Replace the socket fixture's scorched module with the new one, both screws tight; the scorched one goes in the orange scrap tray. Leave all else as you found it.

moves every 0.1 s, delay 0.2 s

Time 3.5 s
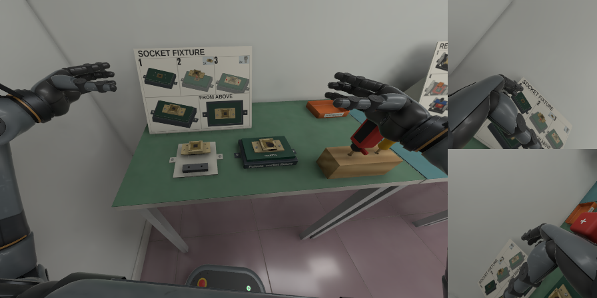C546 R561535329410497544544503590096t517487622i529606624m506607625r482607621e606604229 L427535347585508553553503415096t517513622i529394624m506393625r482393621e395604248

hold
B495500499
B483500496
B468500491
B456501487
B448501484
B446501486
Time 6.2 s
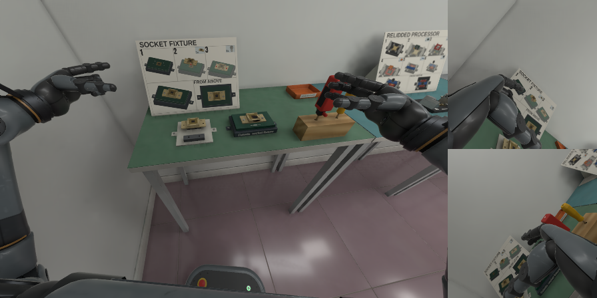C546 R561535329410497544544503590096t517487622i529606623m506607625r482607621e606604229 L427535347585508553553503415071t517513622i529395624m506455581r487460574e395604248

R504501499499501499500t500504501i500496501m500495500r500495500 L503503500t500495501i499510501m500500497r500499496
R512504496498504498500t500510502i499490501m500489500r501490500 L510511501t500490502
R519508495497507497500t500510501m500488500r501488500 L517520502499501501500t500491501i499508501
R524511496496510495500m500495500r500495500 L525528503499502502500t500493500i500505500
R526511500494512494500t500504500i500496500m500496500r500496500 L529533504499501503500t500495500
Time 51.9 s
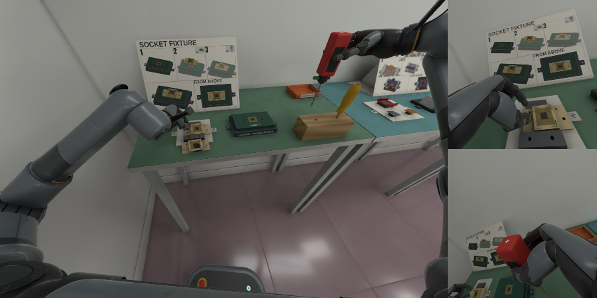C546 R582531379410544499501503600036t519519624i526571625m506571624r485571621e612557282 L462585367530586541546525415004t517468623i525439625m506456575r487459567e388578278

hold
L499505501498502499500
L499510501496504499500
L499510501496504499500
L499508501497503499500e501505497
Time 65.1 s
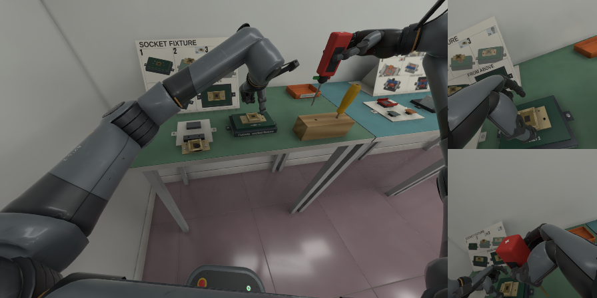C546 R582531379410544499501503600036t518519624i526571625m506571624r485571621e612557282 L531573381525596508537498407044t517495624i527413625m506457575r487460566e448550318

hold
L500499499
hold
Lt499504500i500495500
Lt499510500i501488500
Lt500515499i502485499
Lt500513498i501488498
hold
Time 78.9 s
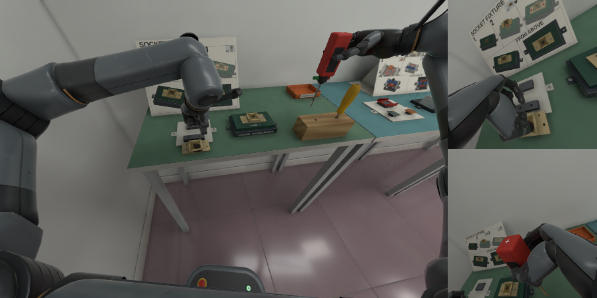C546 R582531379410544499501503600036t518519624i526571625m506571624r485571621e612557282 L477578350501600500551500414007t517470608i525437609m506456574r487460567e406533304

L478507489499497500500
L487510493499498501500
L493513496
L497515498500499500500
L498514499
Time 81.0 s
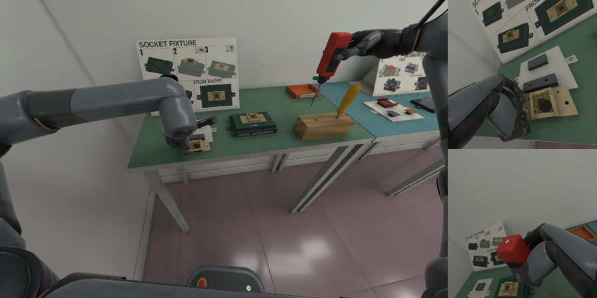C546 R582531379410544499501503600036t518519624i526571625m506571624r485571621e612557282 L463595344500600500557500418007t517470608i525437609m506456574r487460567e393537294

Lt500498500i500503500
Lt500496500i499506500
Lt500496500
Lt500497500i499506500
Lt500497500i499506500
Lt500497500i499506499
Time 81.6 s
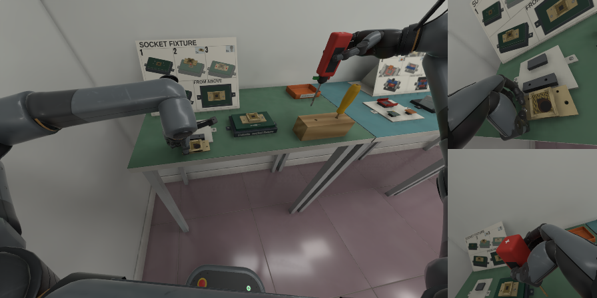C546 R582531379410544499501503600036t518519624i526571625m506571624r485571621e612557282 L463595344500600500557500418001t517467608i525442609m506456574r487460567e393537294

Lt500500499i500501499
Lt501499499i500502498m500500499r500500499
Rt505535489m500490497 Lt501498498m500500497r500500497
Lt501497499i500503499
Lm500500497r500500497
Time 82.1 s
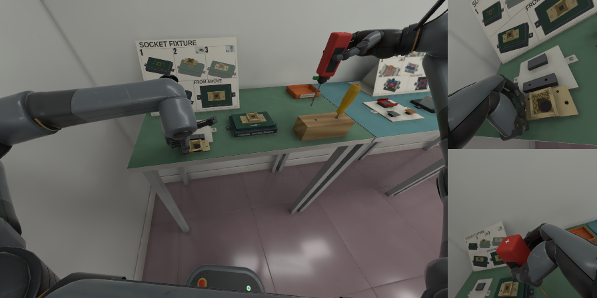C546 R582531379410544499501503600036t518519624i526571625m506571624r485571621e612557282 L463595344500600500557500418000t517466608i524447609m506456574r487460566e393537294

Lm500500497
Lr500499498
hold
hold
L500501499
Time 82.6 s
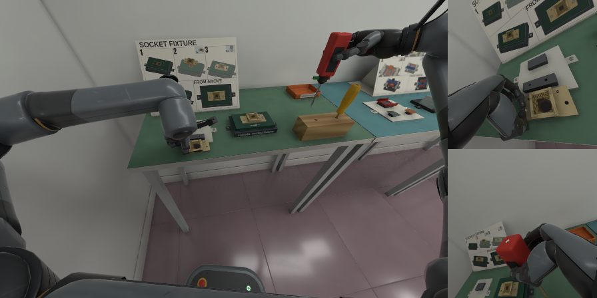C546 R582531379410544499501503600036t519519624i526571625m506571624r485570621e612557282 L463595344500600500557500418000t517466608i524447609m506456569r487459562e393537294

hold
hold
hold
L500498500
L500495500
Rt503535489r500495499 L499492500
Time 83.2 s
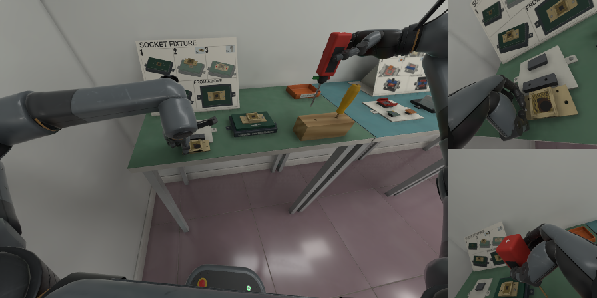C546 R582531379410544499501503600036t519519624i526571625m506571624r485570621e612557282 L463595344500600501557500418000t517466608i524447609m506456569r487459561e393537294

L499491500
L500486499
L501481500
L501477501
L504476502
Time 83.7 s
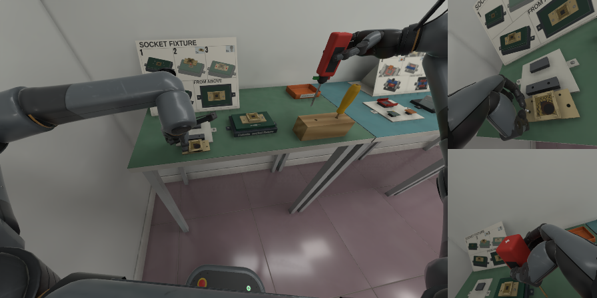C546 R582531379410544499501503600036t519519624i526571625m506571624r485570621e612557282 L463591344500600500557500418000t517466608i524447610m506456569r487459561e393536294

L511480506500501500500
L521485512500503500500
L532492519500504500500
L539498524501504500500
L543500526501505500500
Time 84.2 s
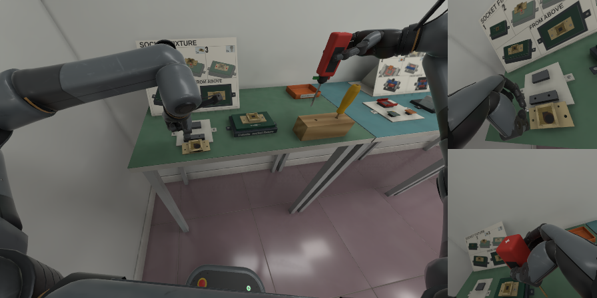C546 R582531379410544499501503600036t519519624i526571625m506571624r485570621e612557282 L468579347500600500555500417000t517466608i524447610m506456569r487459561e398532298

L544499527501505500500
L544500526501505500500
L544500526501505499500
L544499527501505499500
L543499527501505499500
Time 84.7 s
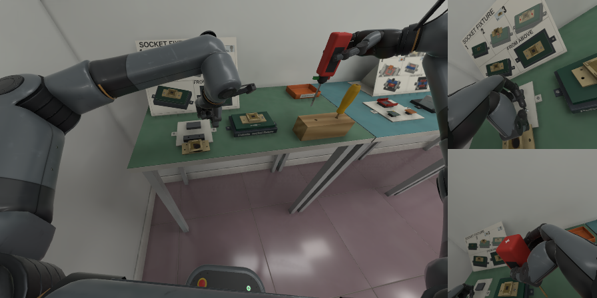C546 R582531379410544499501503600036t519519624i526571625m506571624r485570621e612557282 L492579361499600500548501412000t517466608i524447610m506456569r487459561e419534311

L540499524501505499500
L535501521502504500500
L525503516502503500500
L515507510501502499500
Rt502535490 L507510505
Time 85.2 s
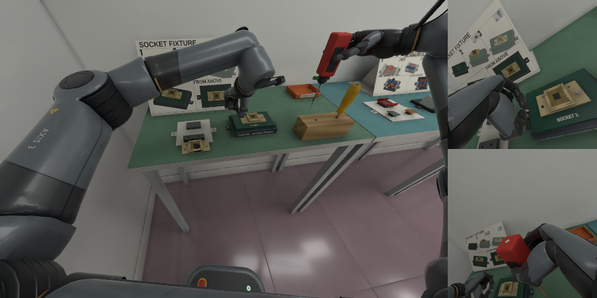C546 R582531379410544499501503600036t519519624i526571625m506571624r485570621e612557282 L514579375500600501540501408000t517466608i524447610m506456569r487459561e441534317

L501512501
L500508500
hold
hold
L499499499
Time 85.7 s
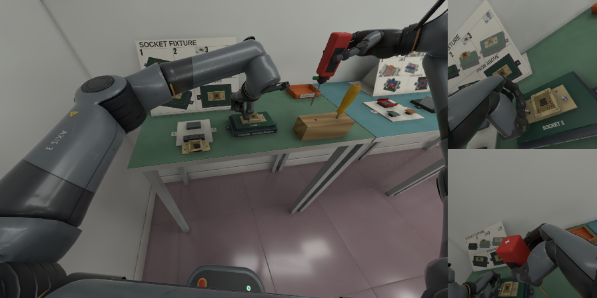C546 R582531379410544499501503600036t518518624i526571625m506571624r485571621e612557282 L519584378500600501539501408000t517466608i524447610m506456569r487459561e446537317

hold
hold
hold
L500500499497500501500
L500499499493499502500
L501499500492499502500
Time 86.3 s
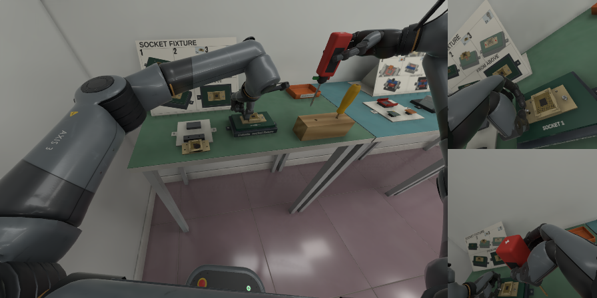C546 R582531379410544499501503600036t518518624i526571625m506571624r485571621e612557282 L519584378501600502539501408000t517466608i524447610m506456569r487459561e446537317

L501499500493500501500
Rt504536489r500494498 L500499500496500500500
hold
hold
Rr500495499
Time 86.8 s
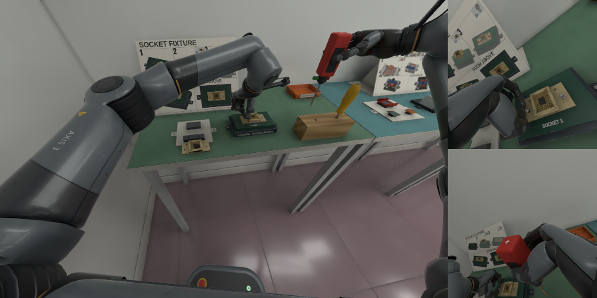C546 R582531379410544499501503600036t518518624i526571625m506571624r485571621e612557282 L519583378498599490539491409000t517466608i524447610m506456569r487459561e450537317

hold
hold
L500501499
L499502499
L499503499
L499504500
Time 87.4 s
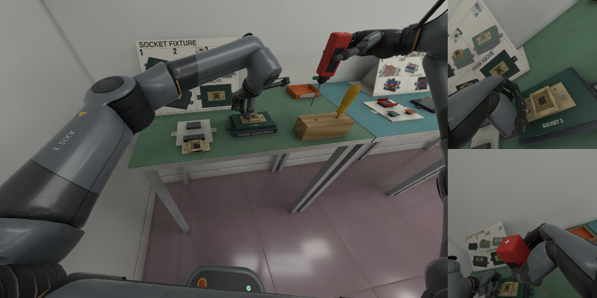C546 R582531379410544499501503600036t518518624i526571625m506571624r485571621e612557282 L519584378498599490539491409000t517466608i524447610m506456569r487459561e450537317

L500504500
L500503499
L500503499
L500503499
hold
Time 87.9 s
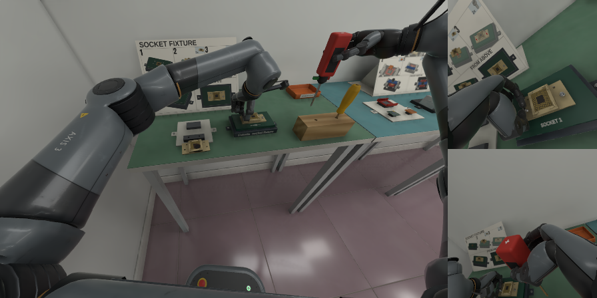C546 R582531379410544499501503600036t518518624i526571625m506571624r485571621e612557282 L519586378498599490540491409000t517466608i524447610m506456569r487459561e450538317

L500500499
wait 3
Lt500499500i500502499
Lt500499500i500501500
Lt500501500i500499500
Lt500502500i500498500
Lt500503500i500497500
Lt500504500i500497500
L499500500t500506500i501492500m500500502r500500502
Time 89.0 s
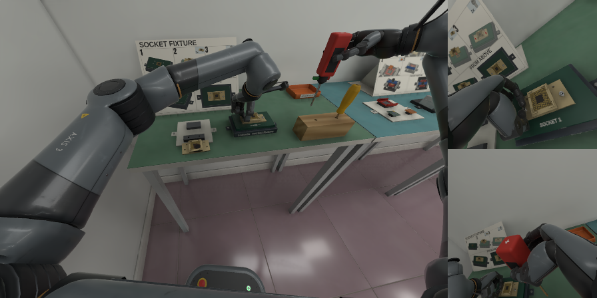C546 R582531379410544499501503600036t518518624i526571625m506571624r485571621e612557282 L519587378498599490539491409000t517467608i525445610m506456569r487459561e450538317

Lt500503500i501493499m500500504r500501503
Lt500500499i500496499m500500504r500501504
Lt500499500m500500503
L500497499t500499500m500500502r500500502
L500492499
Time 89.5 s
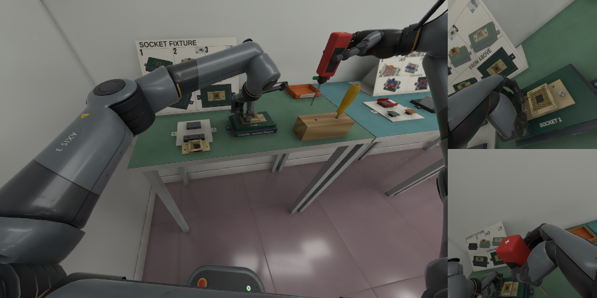C546 R582531379410544499501503600036t518518624i526571625m506571624r485571621e612557282 L519587378498599490539491409007t517471607i525437609m506456573r487460565e450538317

L500486500
L499483500
L499482499
L500483499
L500488500
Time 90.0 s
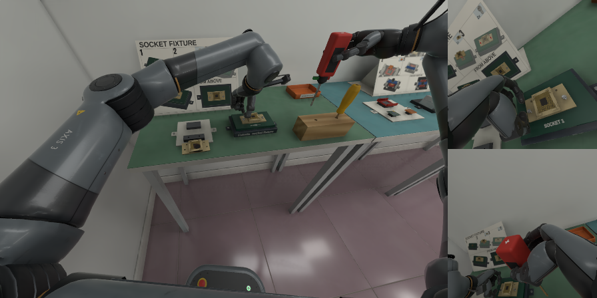C546 R582531379410544499501503600036t518518624i526571625m506571624r485571621e612557282 L519581378498599490539491409007t517470608i525437609m506456575r487460566e450536317

hold
hold
hold
Lt500501501i500499502
Lt500506507i501490510
Lt500519515i502474516
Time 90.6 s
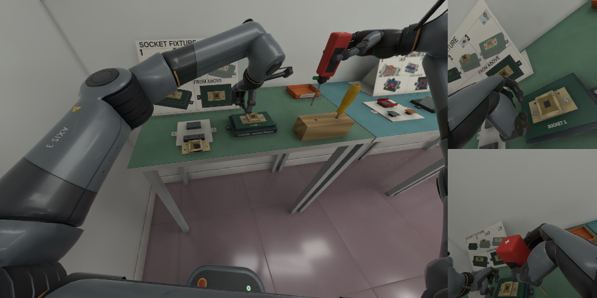C546 R582531379410544499501503600036t518518624i526571625m506571624r485571621e612557282 L519577378498599490539491409007t517470608i525437609m506456575r487460566e451533317

Lt499535513i503465511
Rt505536489r500495499 Lt500533506i503472503
Lt500521500i501487499
Lt501509499i501494499
Lt500504499
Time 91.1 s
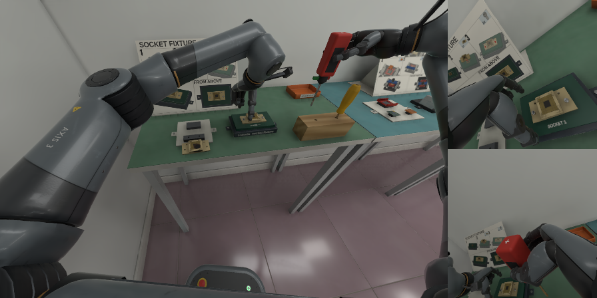C546 R582531379410544499501503600036t519519624i526571625m506571624r485570621e612557282 L519577378498599490539491409063t517506623i529398625m506456575r487460566e451533317

hold
hold
L497497499501500497500t500495502i499506501
R499499499 L495494497503500493500t500490502i499511501
R492499498500504500500 L492490496505500490500t500490501i499510500
R483500498500508500500 L489488496506500487500t500496501i500501500
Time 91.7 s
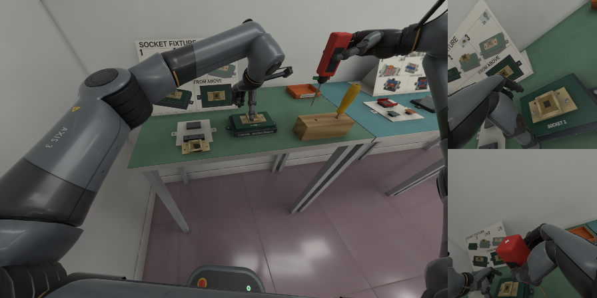C546 R582531379410544499501503600036t519519624i526571625m506571624r485570621e612557282 L518576378500600490539491409068t517512622i529399625m506456575r487460566e449533317

R475501496500512500500 L488488495507500485500t500487503i499508501m500500498r500500498
R469501496500515500500 L489488495507501485500t500501500i500501499m500500501r500500501
R465502495500516500500 L489487495507501484500t500499498i500498498m500500501r500500501e463510493
R463502495500517500500 L489487495507500484500t500505498i500497499e466511492
R462503495500518500500 L488488496507500485500t500500499
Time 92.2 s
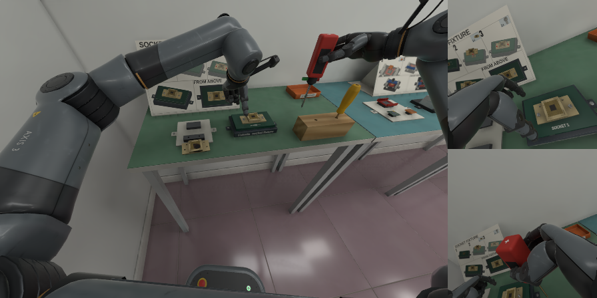C546 R572532379412544515518504598036t519519624i526571625m506571624r485570621e616560274 L514570376524597502537493407047t517497626i527412626m506456574r487460566e431535315

R462502495500517500500 L489488495507500485500t500493501i499510501m500500499r500500499
R462502495500517501500 L489489495507500484500t500481501i498521499m500500497r500500497
R462503496500517501500 L489489496507501484500t500499500i500500499m500499500r500501500
R462503496499517500500 L489488496507501484500t500506499i501490499m500500501r500500501
R463502497499518500500t503536489r500495499e484493529 L489488496507500484500i501487500
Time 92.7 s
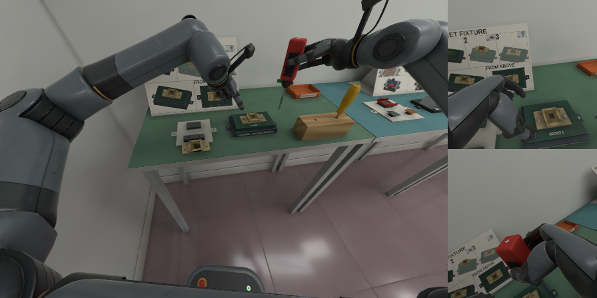C546 R552534378421544543549503587036t519519624i526571625m506571624r485570621e620552269 L509563374552584515535495406039t517493625i527419626m506456574r487460566e412541309

R463501497500518500500 L490489496507500485500
R463502497500518500500 L490490496507500485500
R466502497500517501500 L490490496507501485500
R469503498500515501500 L491490496506501487500
R478507498500510500500 L494493496504500490500
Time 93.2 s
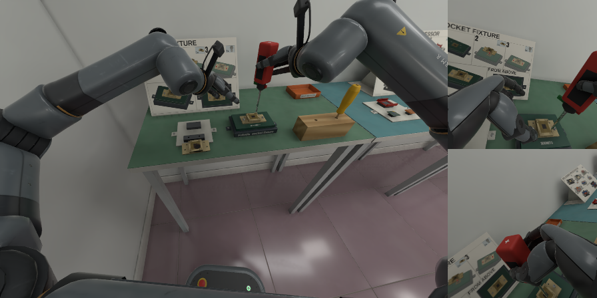C546 R532536377440544566575503566036t519519624i526571625m506571624r485570621e610547284 L504556372574563525533498406050t517498624i528409625m506456575r487460567e398546300

R488510499500506500500 L497495498503500493500
R497507499 L499497499502500496500
hold
hold
hold
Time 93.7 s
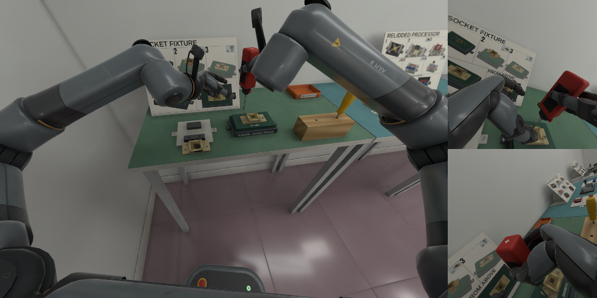C546 R522540377452544576585503552036t519519624i526571625m506571624r485570621e600546294 L502552371583547528532500405050t517499624i528409625m506456575r487460567e392548294

hold
L503502500501500497500
L505504501502501493500
L508506502504501489500
L509508502505501487500
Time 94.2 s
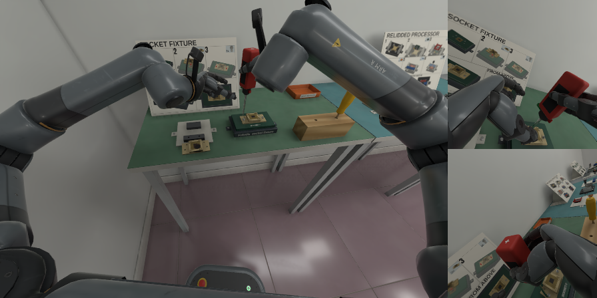C546 R522540377452544576585503552036t519519624i526571625m506571624r485570621e600547294 L502553371585544529532500405050t517499624i528409625m506456575r487460567e392549294

L511510502505501486500
L512509502504501486500
Rt502536489r500495499 L515506503503501488500
L518504504503500492500
L518502502
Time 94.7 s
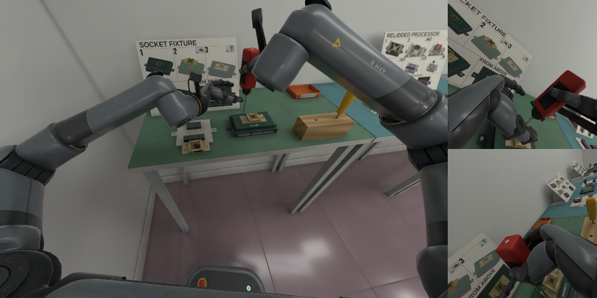C546 R522540377452544576585503552036t519519624i526571625m506571624r485570621e600547294 L508557373594520529530500405050t517499624i528409625m506456575r487460567e394561294

L515500498
L510500494500500500500
L507499490
L505499489
L506499489
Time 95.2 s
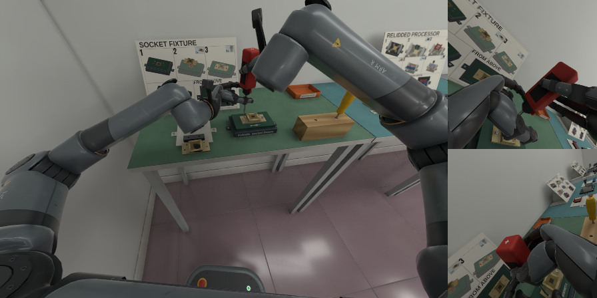C546 R522540377452544576585503552036t518519624i526571625m506571624r485570621e600547294 L516557372594514530530500405050t517499624i528408625m506456575r487460567e400569298

L505499492i500504500
L501499498
R499499500 L497499506i500505501
L491500512
L484500508i500504501
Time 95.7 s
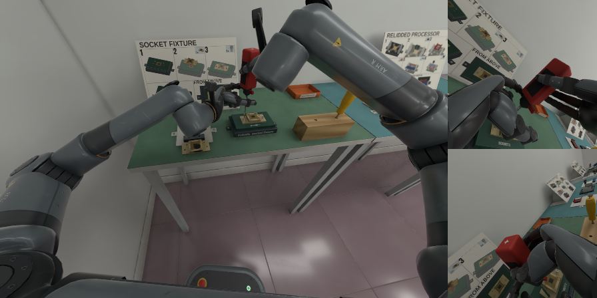C546 R522540377452544576585503553036t518519624i526571625m506571624r485570621e600546294 L518557370594514530530500405051t517499624i528406624m506456575r487460567e401570298

L477500502t500498500i500503500
L472501495499500503500t500496500
L471501492498500507500t500485500i499513499m500500498r500500498
R501499499500497500500 L481502495497501512500t500498500i500502500m500500501r500500501
R501500500500493500500 L493503498496502515500t500504500i500495500m500500501r500500501
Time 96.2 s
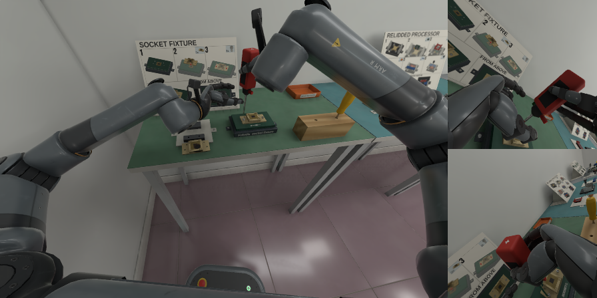C546 R522540377452544576585503553036t518519624i526571625m506571624r485571621e600547294 L506558371594518530530500405044t517496624i527413625m506456575r487460566e394566293

R503501502501489500500 L500504500495501517500
R503501502501485500500 L501504501495501517500
R502501501501483500500 L500503501495502517500
R501500501501483500500t504536489r500495498 L500503500495502517500
R501500502501483500500 L500504500496501517500
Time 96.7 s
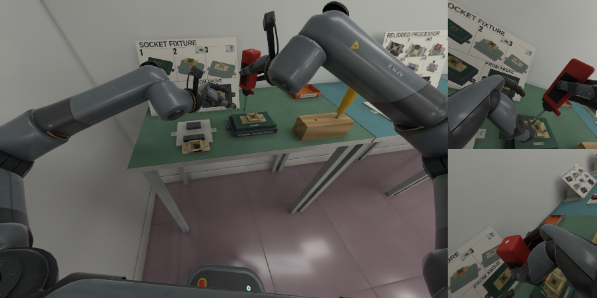C546 R522541378438544565573503568036t518519624i526571625m506571624r485571621e605548290 L503561371585546525528501404046t517496624i527411625m506456575r487460567e391552293

R501501502501483500500 L501504500496501517500
R502501502502483500500 L502504500495501517500
R502501502502483500500r499496499 L501504500495501517500
R501501502501483500500 L501504499495502516500
R500500503501483500500 L501503500496501515500
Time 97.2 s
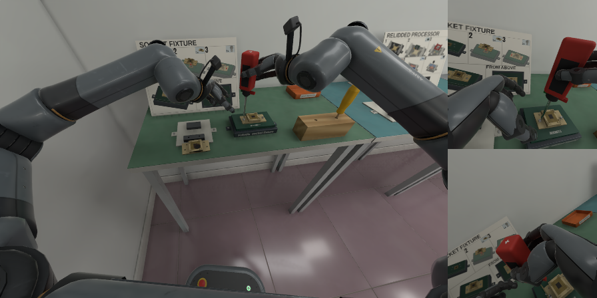C546 R522542378420543543548500588036t518519624i526571625m506571624r485571621e612552283 L503564371566573518525500403047t517497624i527411625m506456575r487460567e397545299

R500500503501483500500 L501503500497501511500
R501501503501483500500 L500502500498501508500
R501501503501484500500 L500501500
R500500502502485500500
R499500501502488500500
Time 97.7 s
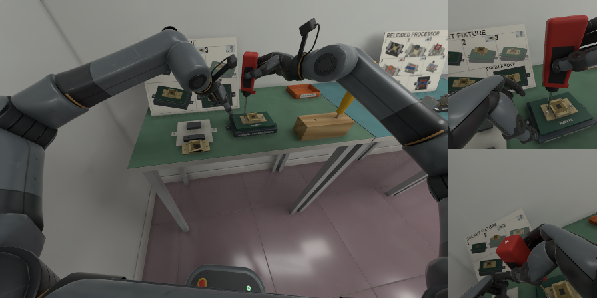C546 R522543379411543516517499599036t518519624i526571625m506571624r485571621e611558283 L502566371549587511523500403047t517497624i527411625m506456575r487460567e404540304

R500500500501492500500
hold
R500498499500499501500
hold
hold
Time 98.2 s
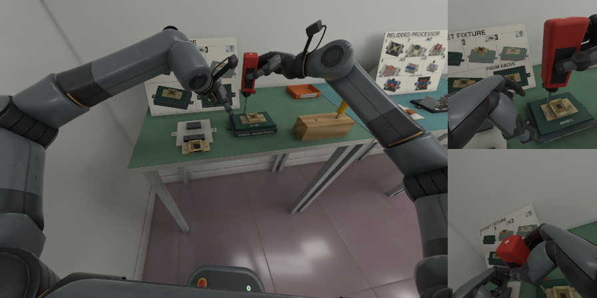C546 R522543379409542502501498600036t518519624i526571625m506571624r485571621e607564286 L502567371549587511523500403047t517497624i527411625m506456575r487460567e404540304

hold
R500502498
R500504497
R501504497
R501504497
R500506498
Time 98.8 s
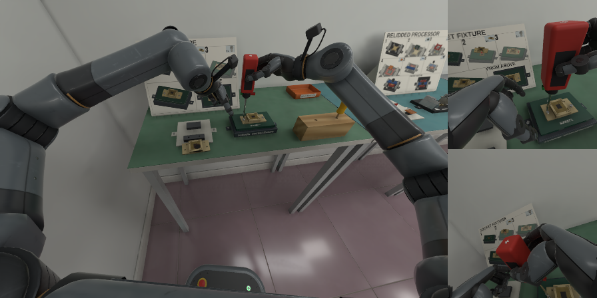C546 R521544378409542502501498600036t518519624i526571625m506571624r485571621e607565286 L502567371549587512523500403047t517497624i527411625m506456575r487460567e404540304

R500507499
R500508500
R499510500
R499511501
hold
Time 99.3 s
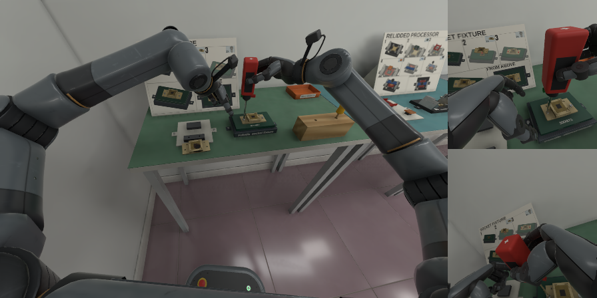C545 R522546378409541502501496600036t519519624i526571625m506571624r485571620e607567285 L502566371549587512523500403047t517497624i527411625m506456575r487460567e404540305

hold
hold
hold
hold
hold
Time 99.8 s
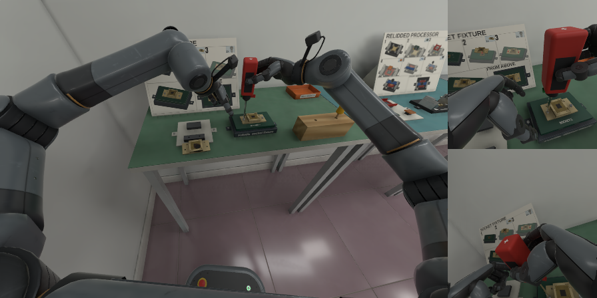C545 R522546378409541502501496600036t519519624i526571625m506571624r485570620e607567285 L503566371549587512523500403047t517497624i527411625m506456575r487460567e404540305

R500510502
hold
R500510501
R500511501
hold
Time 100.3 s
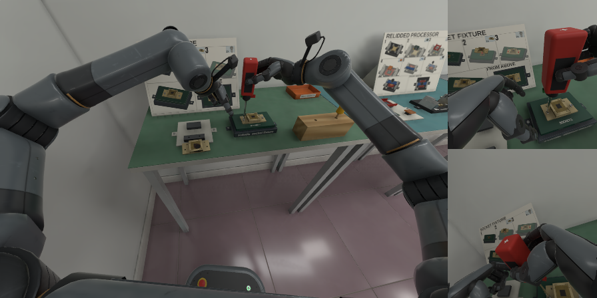C545 R522546378409541502501496600036t519519624i526571625m506571624r485570620e607567285 L503566371549587512523500403047t517497624i527411625m506456575r487460567e404540305

hold
hold
hold
hold
hold
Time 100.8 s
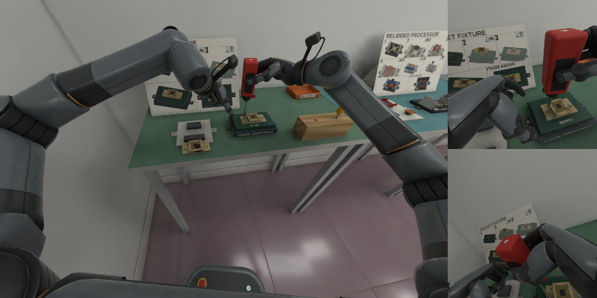C545 R522547378409541502501496600036t519519624i526571625m506571624r485570620e607567285 L503566371549587512523500403047t517497624i527411625m506456575r487460567e404540305

Rt502536488r499497500
hold
R500510502
hold
R500510501
